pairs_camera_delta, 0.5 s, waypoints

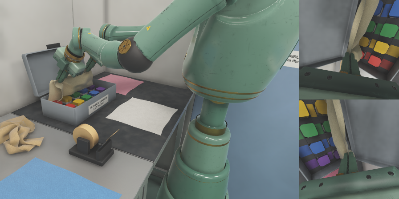R -291 -148 973, -60 61 52, -71 -71 1, 2. L -357 -83 822, -60 61 52, 71 70 -1, 2. Base. Camera 455, 9 -90 -42

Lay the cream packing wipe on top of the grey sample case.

R: position x=+25 y=+30 z=+2 rotation rx=-0.6 ry=+0.3 rz=-0.8 grip=-2 | L: position x=+25 y=+30 z=+1 rotation rx=-0.7 ry=+0.3 rz=-0.8 grip=-1 | base forward=+0 left=+0 turn_left=+0.0
